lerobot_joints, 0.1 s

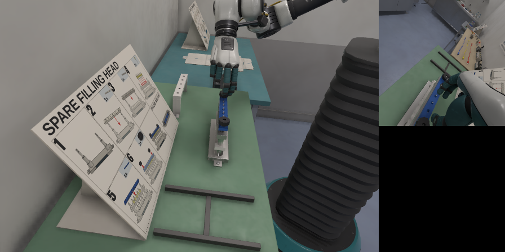R joints 12 54 106 71 -76 -20, 460 -392 173, -1 0 -100, 82 58 -1, 39, tips 15 20 124, 24 74 125, 6 73 125, -9 40 66, -22 39 59. Torso joints 436. Base. Camera 1023 -122 470, -66 -46 -59, -60 79 6
{"j1.pos": 11.6, "j2.pos": 53.7, "j3.pos": 106.2, "j4.pos": 70.6, "j5.pos": -76.5, "j6.pos": -20.5, "grip.pos": 40, "thumb_x.pos": 14.5, "thumb_y.pos": 20.1, "thumb_z.pos": 123.9, "index_x.pos": 23.7, "index_y.pos": 73.7, "index_z.pos": 125.2, "middle_x.pos": 5.9, "middle_y.pos": 73.4, "middle_z.pos": 125.2, "ring_x.pos": -9.5, "ring_y.pos": 39.7, "ring_z.pos": 66.0, "little_x.pos": -21.6, "little_y.pos": 39.2, "little_z.pos": 59.3, "t1.pos": 435.9, "forward.pos": 0.0, "left.pos": 0.0, "turn_left.pos": 0.0}

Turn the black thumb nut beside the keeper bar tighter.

{"j1.pos": 12.1, "j2.pos": 57.2, "j3.pos": 102.9, "j4.pos": 80.9, "j5.pos": -78.0, "j6.pos": -32.8, "grip.pos": 40, "thumb_x.pos": 14.2, "thumb_y.pos": 19.8, "thumb_z.pos": 123.9, "index_x.pos": 23.7, "index_y.pos": 74.3, "index_z.pos": 124.5, "middle_x.pos": 5.9, "middle_y.pos": 73.3, "middle_z.pos": 125.2, "ring_x.pos": -9.5, "ring_y.pos": 39.8, "ring_z.pos": 65.5, "little_x.pos": -21.4, "little_y.pos": 39.2, "little_z.pos": 59.3, "t1.pos": 435.9, "forward.pos": 0.0, "left.pos": 0.0, "turn_left.pos": 0.0}
